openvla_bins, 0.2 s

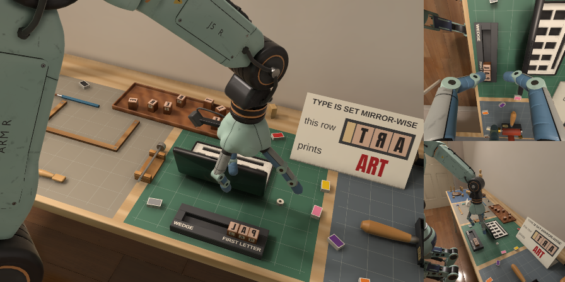R 48 72 782, -8 78 62, 74 -37 56, 95, tips 0 -27 147, 23 13 147, -98 56 127. Base. Camera 694, 7 -76 -64

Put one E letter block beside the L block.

116 89 147 129 124 125 170 128 128 128 128 128 128 128 128 128 128 128 128
